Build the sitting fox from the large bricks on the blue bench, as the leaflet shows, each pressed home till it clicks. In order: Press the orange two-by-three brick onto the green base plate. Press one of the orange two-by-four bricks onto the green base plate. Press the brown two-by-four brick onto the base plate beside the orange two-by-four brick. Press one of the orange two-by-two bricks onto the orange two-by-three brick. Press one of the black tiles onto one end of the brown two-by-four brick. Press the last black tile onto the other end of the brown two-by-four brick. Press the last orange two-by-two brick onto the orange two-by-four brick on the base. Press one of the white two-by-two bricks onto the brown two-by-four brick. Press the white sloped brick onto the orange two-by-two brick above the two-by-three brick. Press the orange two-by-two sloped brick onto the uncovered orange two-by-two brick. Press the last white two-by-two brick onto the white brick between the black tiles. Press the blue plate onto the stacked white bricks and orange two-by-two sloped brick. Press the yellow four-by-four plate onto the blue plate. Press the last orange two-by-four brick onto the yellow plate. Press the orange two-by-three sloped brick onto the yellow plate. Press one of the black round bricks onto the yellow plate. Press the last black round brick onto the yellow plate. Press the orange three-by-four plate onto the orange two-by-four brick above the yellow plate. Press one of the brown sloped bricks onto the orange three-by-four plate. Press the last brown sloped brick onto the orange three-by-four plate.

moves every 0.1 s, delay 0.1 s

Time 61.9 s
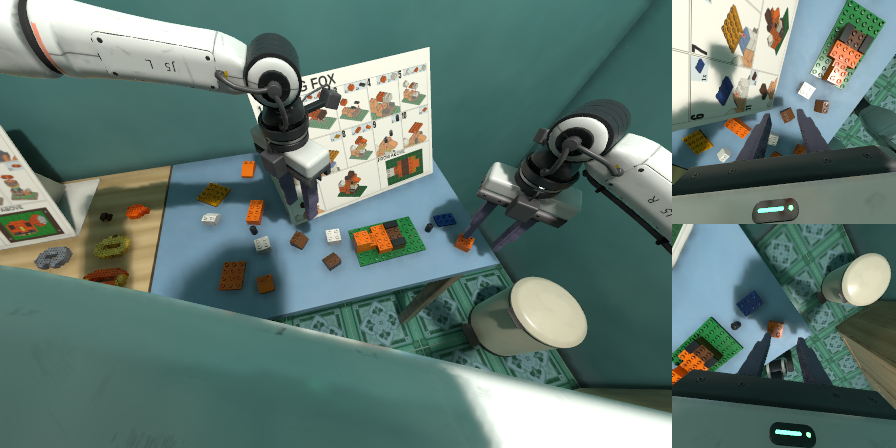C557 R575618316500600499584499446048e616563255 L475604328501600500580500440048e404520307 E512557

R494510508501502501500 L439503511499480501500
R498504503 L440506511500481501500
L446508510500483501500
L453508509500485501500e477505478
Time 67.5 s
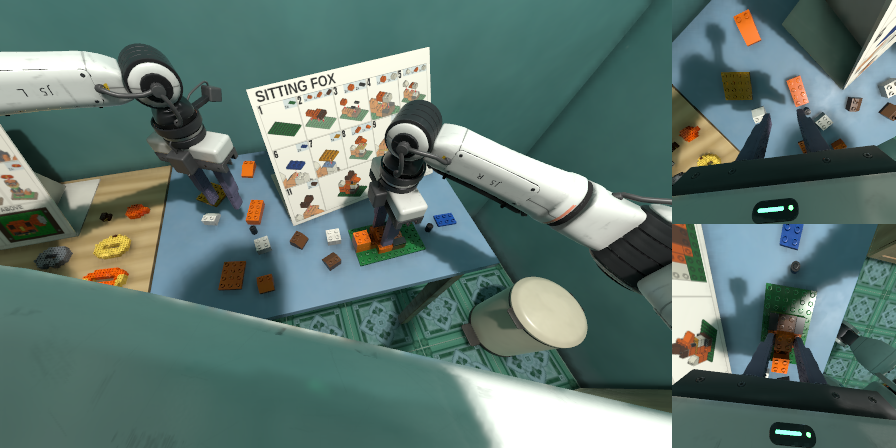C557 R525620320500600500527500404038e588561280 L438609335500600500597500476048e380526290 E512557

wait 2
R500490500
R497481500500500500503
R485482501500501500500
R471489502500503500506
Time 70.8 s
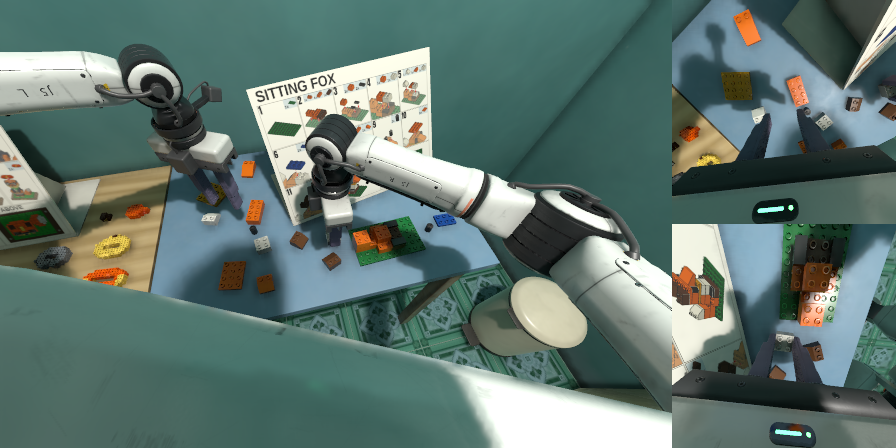C557 R498626322500600500518500402030e564561286 L438610335500600500597500476048e380526290 E512557

R515467512500498500500
R525466516500497500500
R536472512500497500500
R544481504499497500500
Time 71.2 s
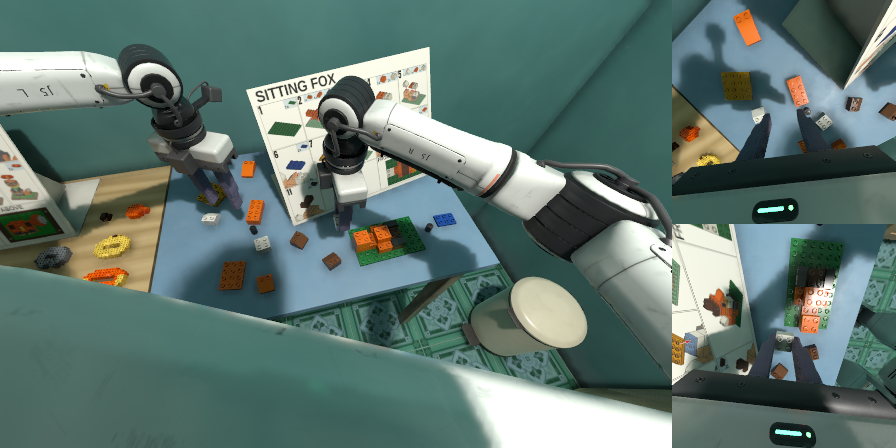C557 R507611327500600501521501402030e572554287 L438610335500600500597500476048e380526290 E512557

R549493495499497500500
R549502488500497500500
R542509486500498499500
R531512489499498499500
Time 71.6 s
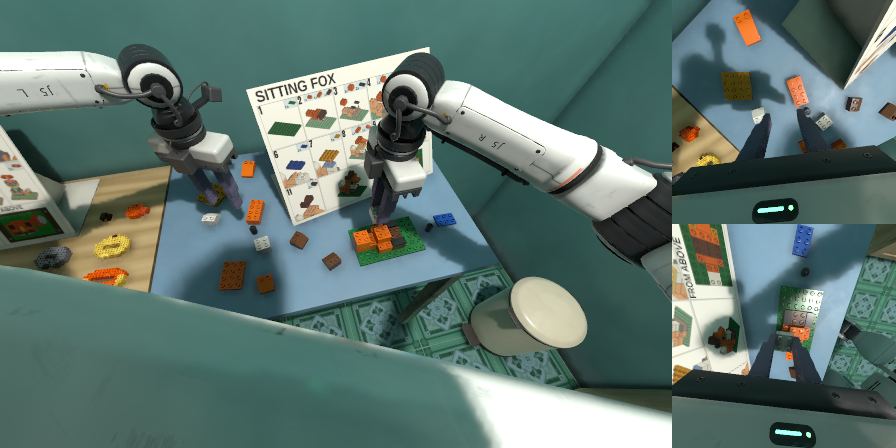C557 R528609324499600501525501403030e591554281 L438609335500600500597500476048e380526290 E512557

R516516494
R505517498
R501511500
hold
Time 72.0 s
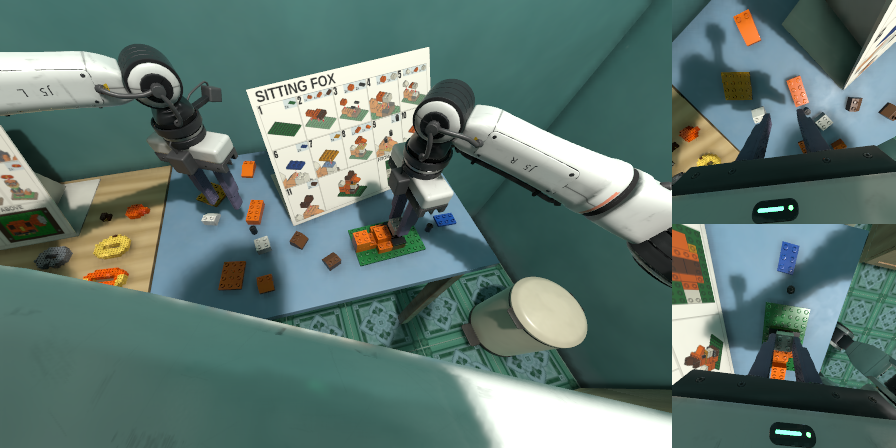C557 R534616322500600500527500404030e594557278 L438610335500600500597500476048e380526290 E512557

R500500500
hold
R500500500
R499502500503501501500
R498504500506501502500
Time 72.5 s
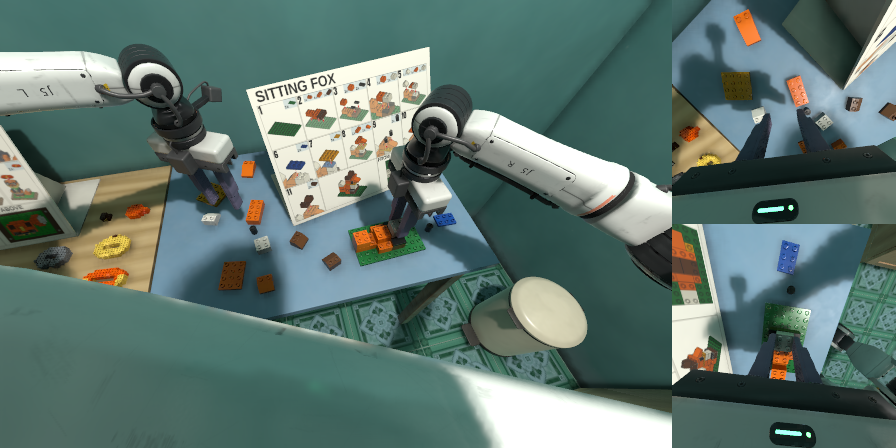C557 R534616322499600502526502404030e595557278 L438610335500600500597500476048e380526290 E512557

R498504499506500502500
R498503499504500501500
R500503499
R500502498
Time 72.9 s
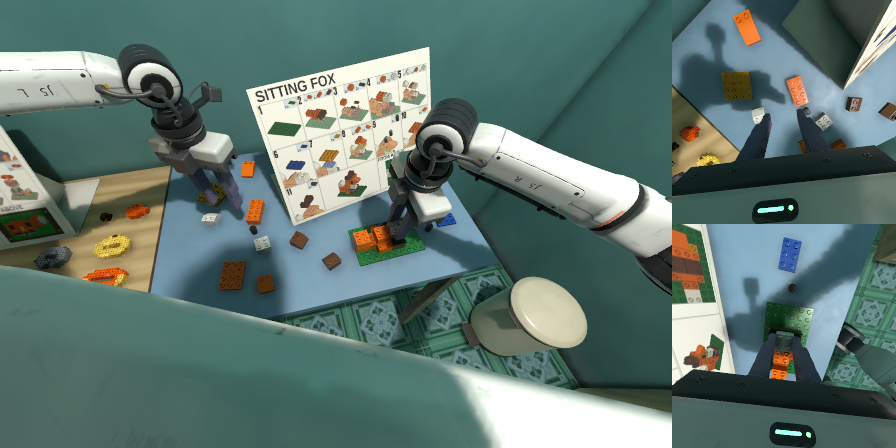C557 R533618322498600508526508404030e597559276 L438609335500600500597500476048e380526290 E512557

R500501499497500499500
R500501500494500498500
R500502501494500499500
R500503501496500499500
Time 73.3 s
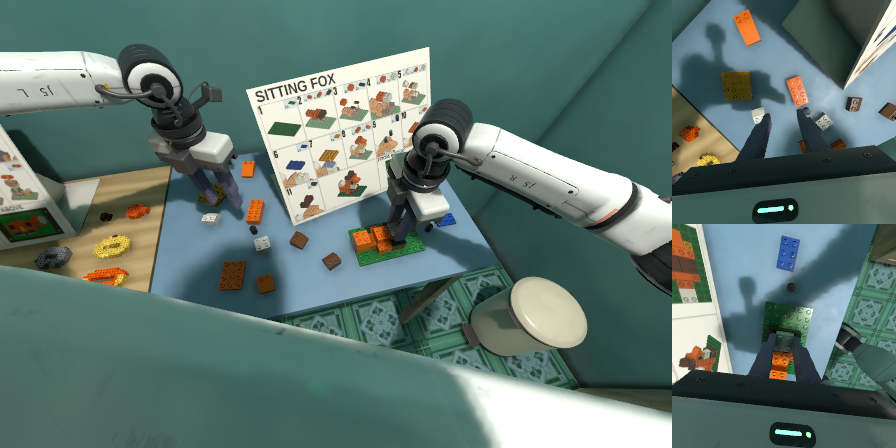C557 R533618322500600502526502403030e595558277 L438610335500600500597500476048e380526290 E512557

R499504500
R500506500
R500509500
R500511500
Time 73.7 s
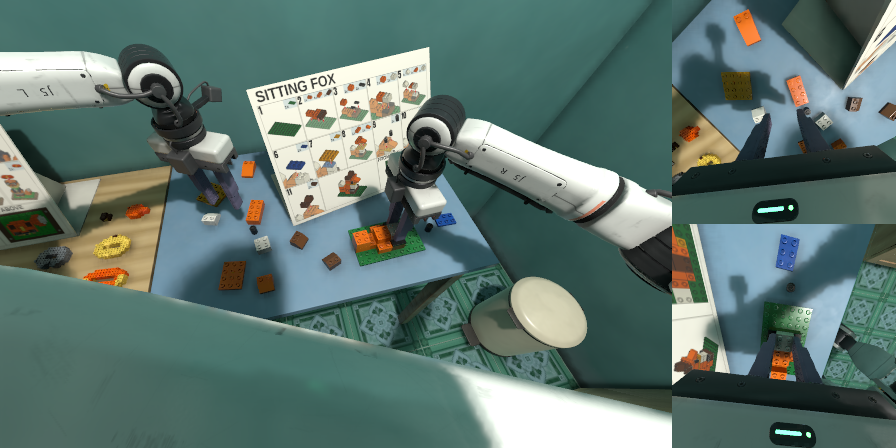C557 R533619322500600500526500403030e594559278 L438609335500600500597500476048e380526290 E512557

R500509500
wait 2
R500504500
R500500500500500500510
R500499500500500500508e500503499
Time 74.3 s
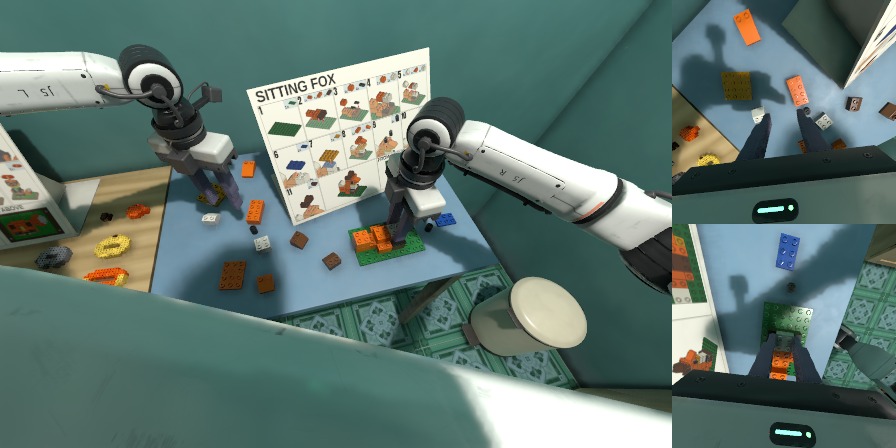C557 R533620322500600500526500403030e594558278 L438610334500600500597500476048e380526290 E512557

R500498500
hold
hold
hold
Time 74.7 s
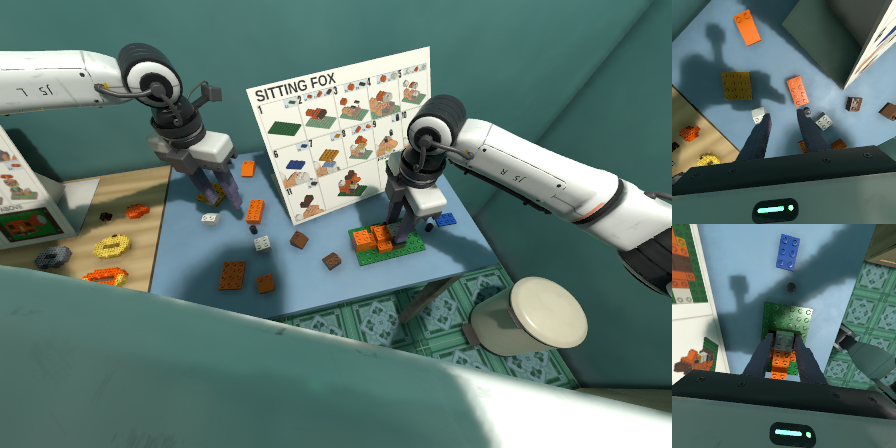C557 R533619322500600500526500403038e593559278 L438609335500600500597500476048e380526290 E512557

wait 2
R501489499 L489502500500497500500
R505480498500500500503 L477505501500493500500
R518480493 L469514502500490500500
R534485488500500500509 L468521503500489500500
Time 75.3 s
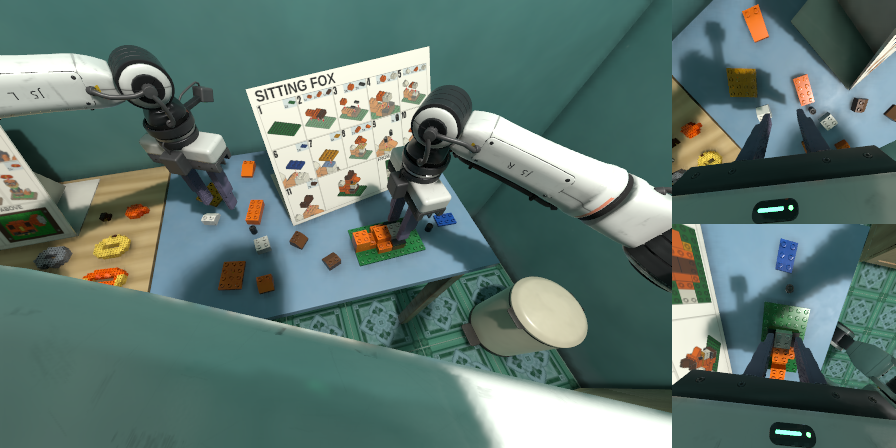C557 R535613321500600500526500403038e597556277 L432611335500600500598500482048e377528285 E512557

R547490483 L475522502500491500500
R554492480 L485518501500494500500
R557494479499501500500 L493510500
R555495479
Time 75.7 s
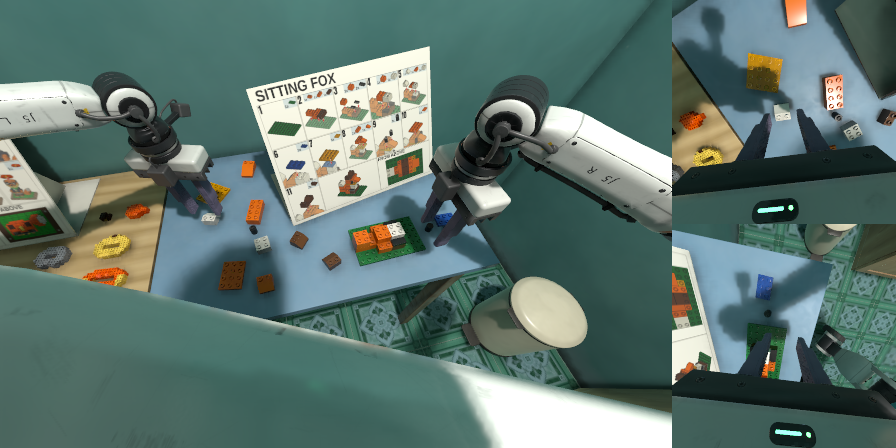C557 R556609313500600501526501403047e615553262 L422620336500600499600500494048e374530282 E512557

R549497481 L500500500
R542499484
R531503489
R520506492
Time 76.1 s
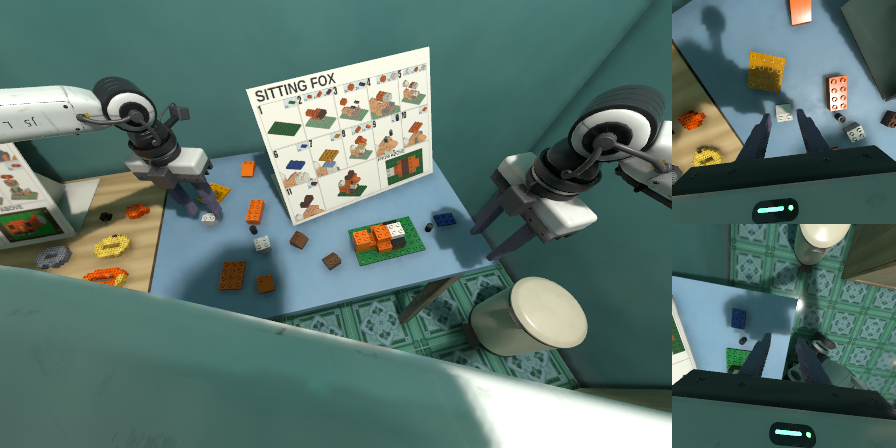C557 R576608305500600500525501403047e625550247 L422620336500600500600500494048e374530282 E512557

R509504496
R503501499
hold
hold
L500507500
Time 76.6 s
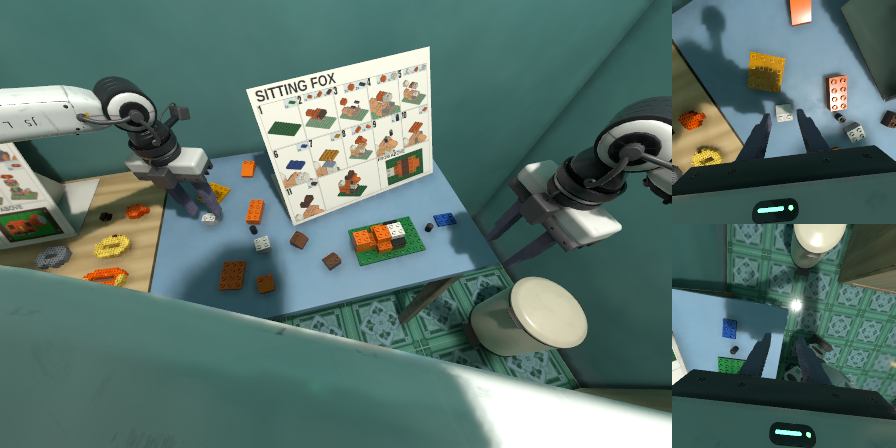C557 R580609304500600500525500403047e626550245 L422620336500600500600500494048e374530282 E512557

L501514500
L501516500
L500513500501500500460
L499509500501500500460e502499502
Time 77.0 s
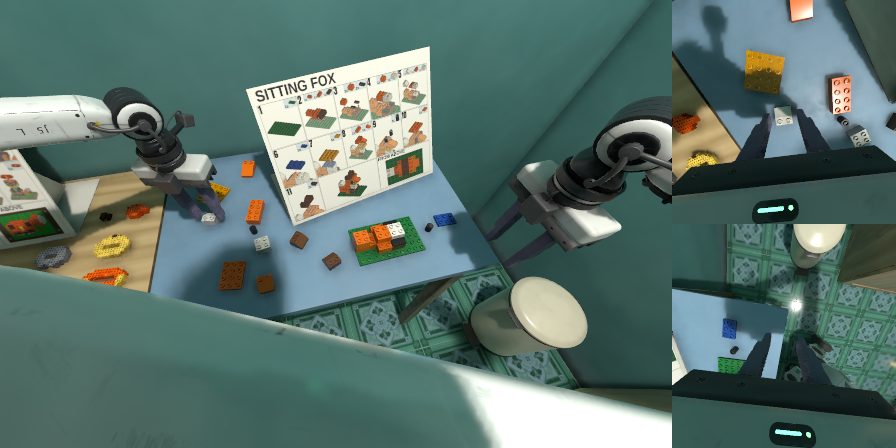C557 R580609304500600500525500403047e626550245 L422626336500600500600500494048e375532284 E512557

L500504500500500500460
hold
L500500499500500500465
hold
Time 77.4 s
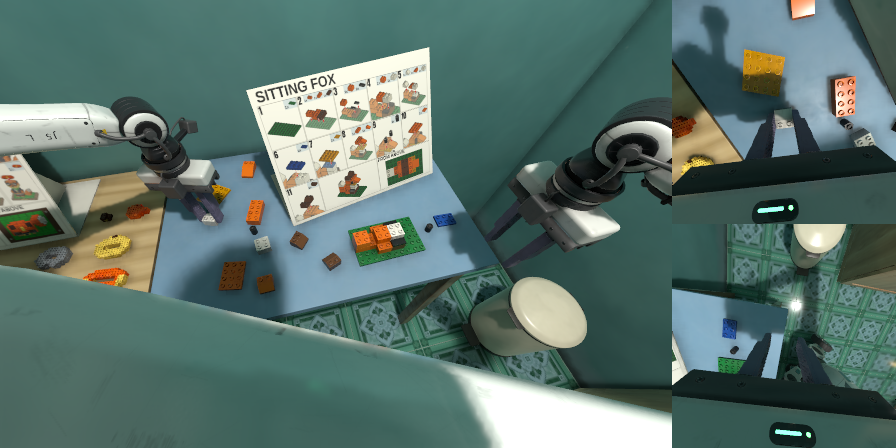C557 R580610304500600500525500403047e626550245 L422627336500600500600500494030e375531284 E512557

hold
hold
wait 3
L507491497500503500500
L517483493500507500500
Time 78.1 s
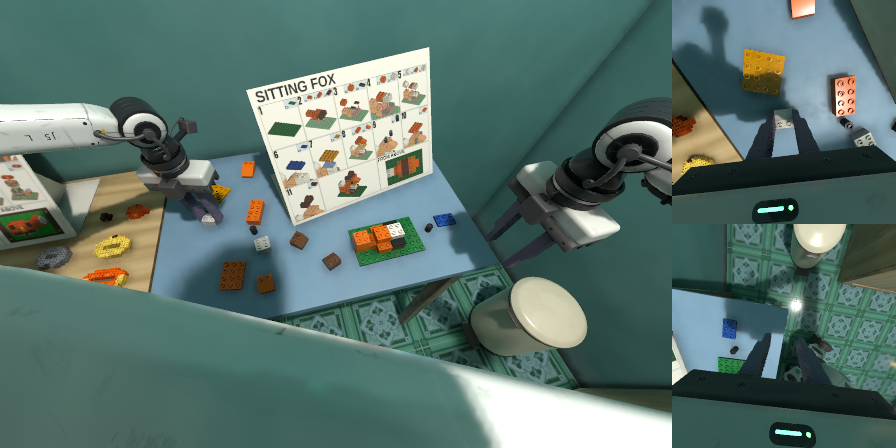C557 R580610304500600500525500403047e626550245 L423626335500600500600500492030e375531284 E512557

L533481487500513500500
L546484482499519500500
L552488480499522500500e520491524
L555491479500523500500
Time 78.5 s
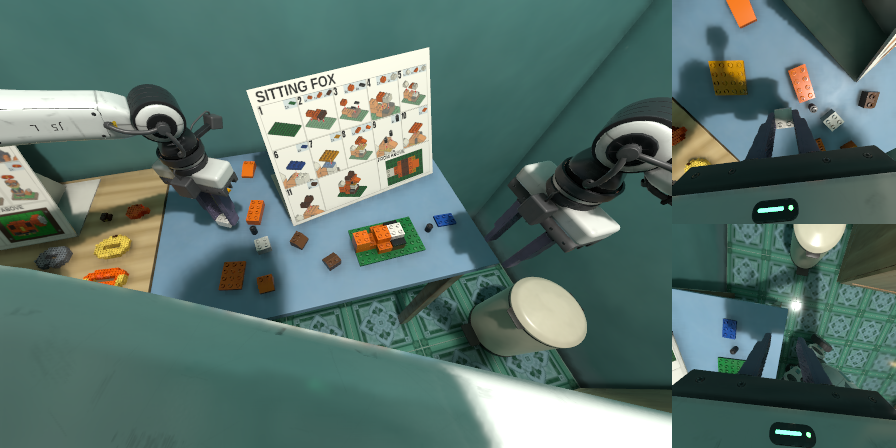C557 R580609304500600500525500403047e626550245 L444618327500600500593500463030e381528290 E512557

L557492481500523500500
L557493482499523499500
L558493485499523499500e542494531
L558493489500523499500e547492529
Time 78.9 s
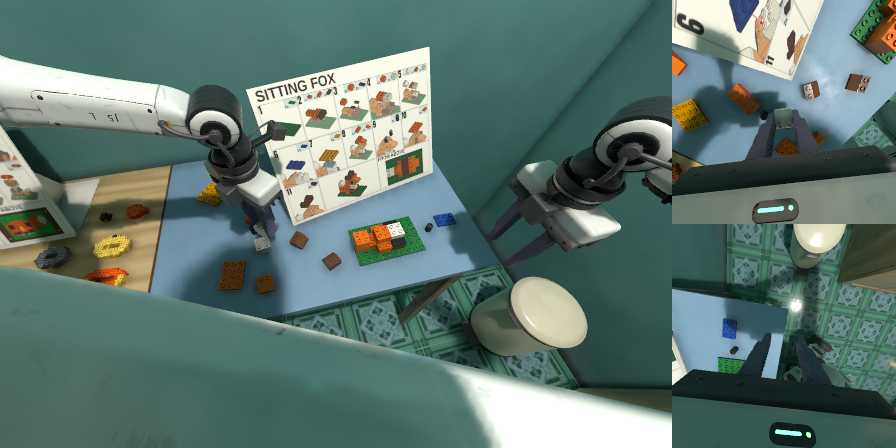C557 R580609304500600500525500403047e626550245 L466615320499600500577500436030e397525304 E512557

L559492492500523499500
L559492495500523499500
L559493497500523499500
L557494498500522499500
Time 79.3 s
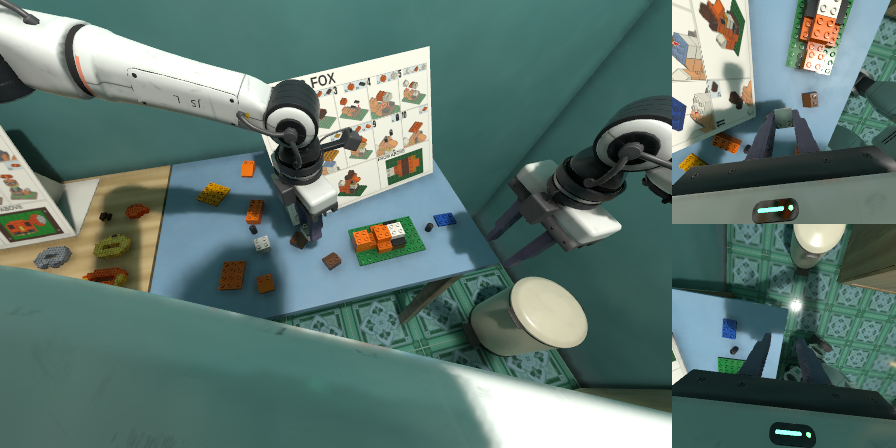C557 R580609304500600500525500403047e626550245 L492612317499600500550500413030e421523314 E512557

L551496499500520499500
L543498499500516499500
L531502500500510499500
L520505500501505499500e519500500
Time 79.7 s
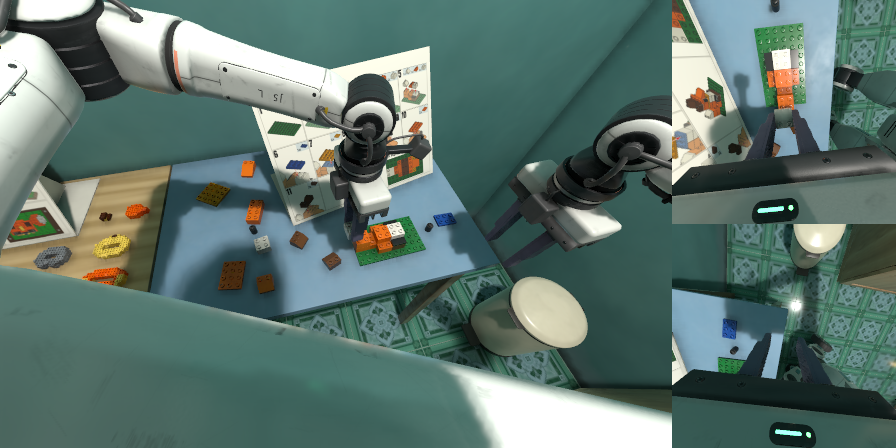C557 R580609304500600500525500403047e626550245 L512611317500600499526500404030e439525317 E512557

L510504500e509500500
Le502499500
hold
hold
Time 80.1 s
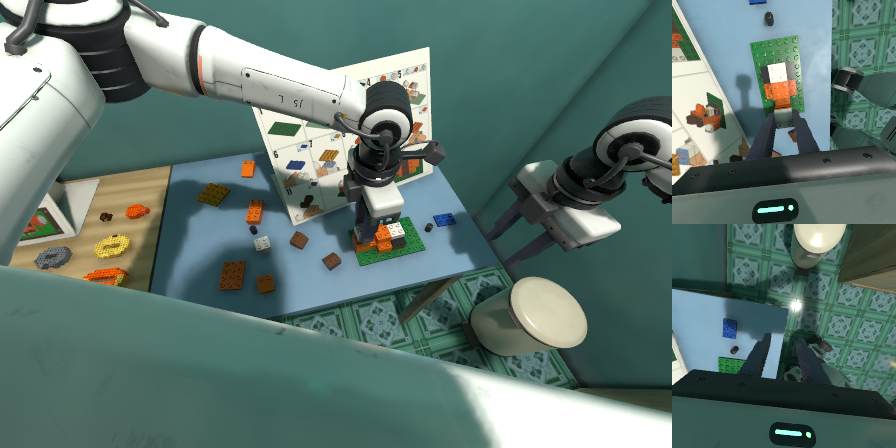C557 R580609304500600500525500403047e626550245 L514612317500600500526500403030e441525317 E512557

L499503500
L499506500
L499507500
L500506500
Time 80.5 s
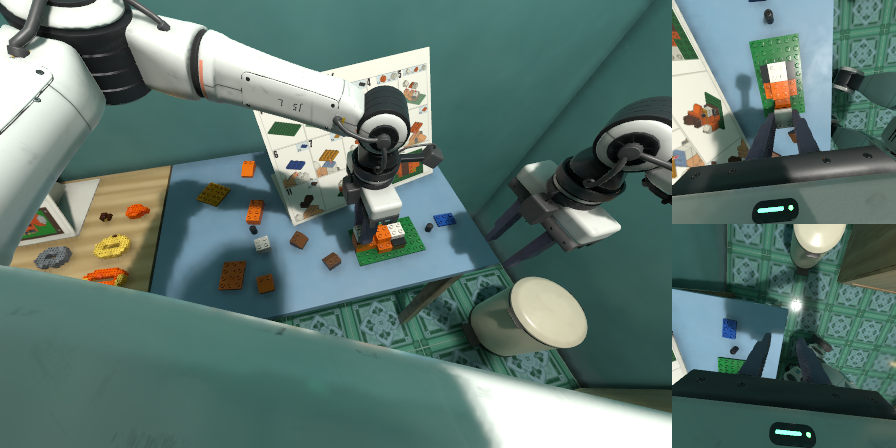C557 R580609304500600500525500403047e626550245 L514614317500600500526500403030e441526317 E512557

L500507500
L500507500
L500509500
L500511500
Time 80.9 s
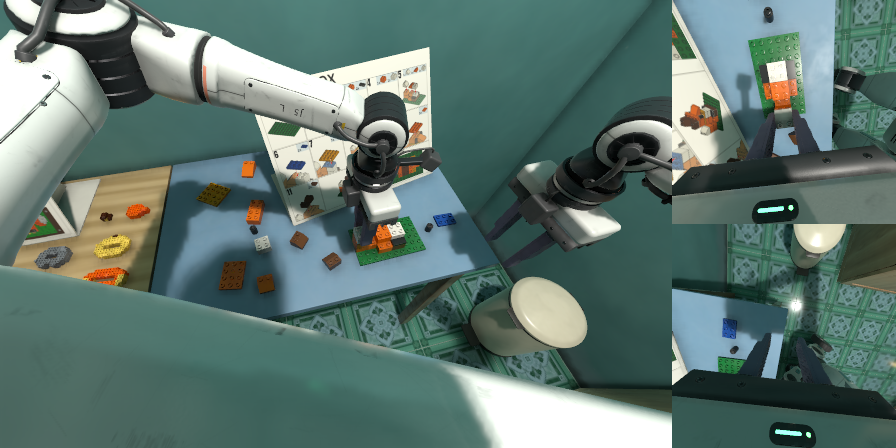C557 R580609304500600500525500403047e626550246 L514616317500600500526500403030e442527317 E512557

L500509500
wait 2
L500504500
L500500500500500500510
L500499500500500500508
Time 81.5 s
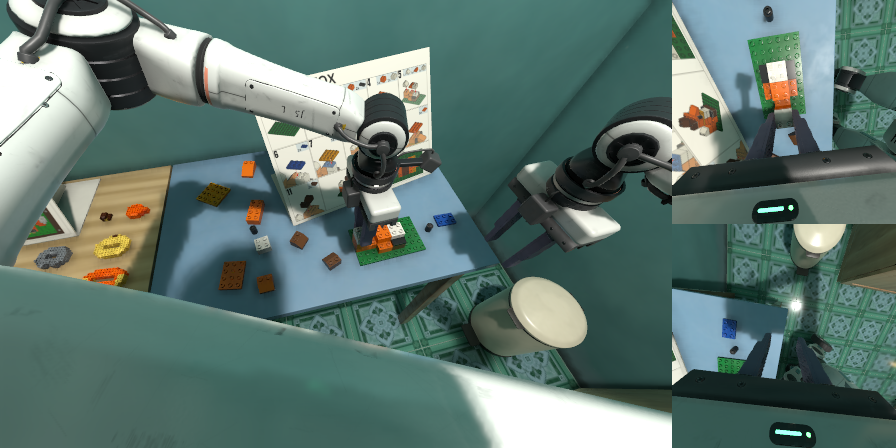C557 R580609304500600500525500403047e626550245 L514616317500600500526500403030e442527317 E512557

L500498500
hold
hold
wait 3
L500490500
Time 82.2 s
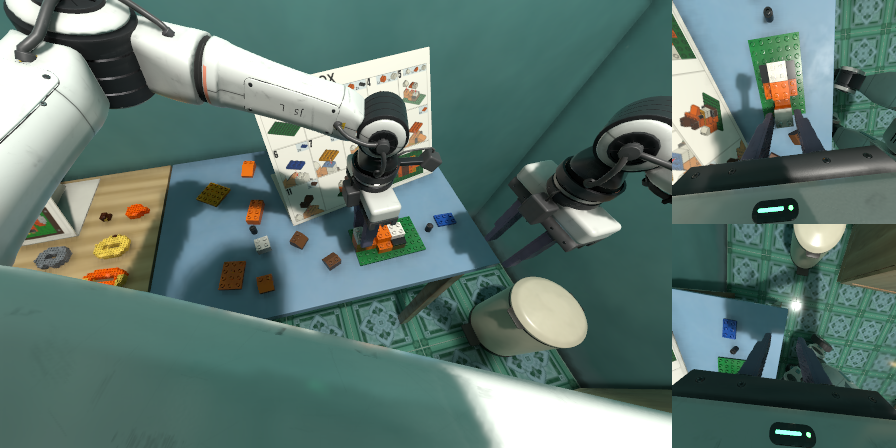C557 R580609304500600500525500403047e626550245 L514615317500600500526500403038e441527317 E512557

L498480499500499500500
L490483495500493500500
L481493491500486500504
L472500488499477500500
